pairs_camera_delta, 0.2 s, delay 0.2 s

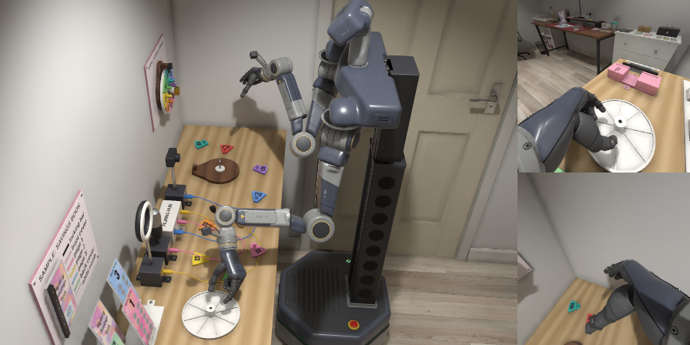R -64 -344 2131, -65 61 47, -1 -62 78, 96, tips 15 -12 123, 21 106 124, 4 106 125, -13 107 122, -28 104 102. L -119 372 1609, -42 90 13, -73 -42 54, 34, tips 15 -10 124, 15 -76 125, 6 -44 74, -10 -40 66, -22 -39 60. Base. Camera 2148, 1 -79 -62

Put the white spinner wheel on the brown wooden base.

R: position x=+0 y=+0 z=+0 rotation rx=-0.1 ry=+0.0 rz=+0.0 | L: position x=+0 y=+3 z=+3 rotation rx=+0.3 ry=-1.0 rz=-0.6 grip=-5 thumb thumb_x=+0 thumb_y=-6 thumb_z=-1 index index_x=+0 index_y=+3 index_z=+0 middle middle_x=+1 middle_y=+0 middle_z=+0 ring ring_x=+0 ring_y=-1 ring_z=+0 little little_x=+1 little_y=+0 little_z=+0 | base forward=+0 left=+0 turn_left=+0.0
